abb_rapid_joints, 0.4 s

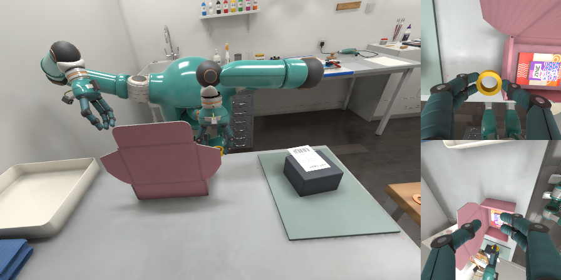R joints 114 118 -49 131 -59 74 47, 410 -266 1026, 40 32 -86, -91 2 -41, 32, tips 0 -25 145, 12 24 146, -12 24 146. L joints 125 60 -68 116 -80 96 -7, 457 85 919, 13 0 -99, -4 -100 -1, 36, tips 0 25 145, 12 -27 147, -12 -29 146. Torso joints 331. Base. Camera 953 83 1293, -83 -2 -56, 3 99 -9
T_ROB_R: MoveAbsJ [114.1,117.5,-48.5,130.8,-59.0,74.4,46.7], vmax, fine, tool0;
T_ROB_R: g_MoveTo 32.2;
T_ROB_R: Set_thumb [0.0,-25.2,145.3];
T_ROB_R: Set_index [11.5,23.8,146.4];
T_ROB_R: Set_middle [-11.5,24.4,146.3];
T_ROB_L: MoveAbsJ [125.4,60.0,-67.7,115.8,-80.1,96.0,-7.2], vmax, fine, tool0;
T_ROB_L: g_MoveTo 36.1;
T_ROB_L: Set_thumb [0.0,25.2,145.0];
T_ROB_L: Set_index [11.5,-27.3,146.5];
T_ROB_L: Set_middle [-11.5,-28.8,146.2];
Set_torso [330.9];
Set_base [0.0,0.0,0.0];

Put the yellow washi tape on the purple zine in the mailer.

T_ROB_R: MoveAbsJ [114.1,117.6,-48.5,130.8,-58.8,74.3,46.6], vmax, fine, tool0;
T_ROB_R: g_MoveTo 32.4;
T_ROB_R: Set_thumb [0.0,-25.3,146.0];
T_ROB_R: Set_index [11.5,24.0,146.6];
T_ROB_R: Set_middle [-11.5,24.6,146.7];
T_ROB_L: MoveAbsJ [129.2,44.0,-69.9,105.2,-82.4,95.9,-1.6], vmax, fine, tool0;
T_ROB_L: g_MoveTo 21.3;
T_ROB_L: Set_thumb [0.0,15.0,142.1];
T_ROB_L: Set_index [11.5,-15.9,143.6];
T_ROB_L: Set_middle [-11.5,-25.4,145.1];
